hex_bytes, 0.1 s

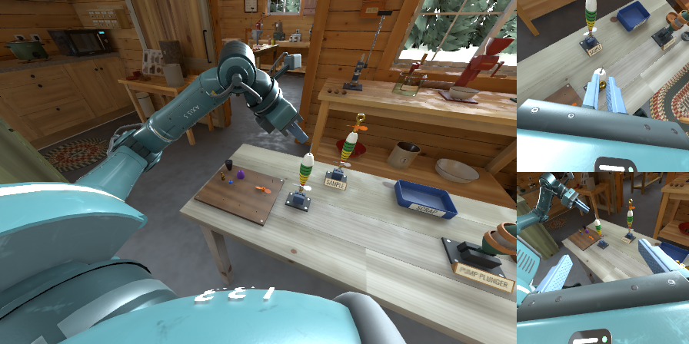R 393 110 0, -44 28 85, 88 -3 47, 110. L 101 210 374, 66 72 22, 31 0 -95, 13. Base. Head 28 41. Camera 473, 0 66 75, 100 0 0

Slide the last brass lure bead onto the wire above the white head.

8008008008008008000008337FD830800800800FFF800800800800800
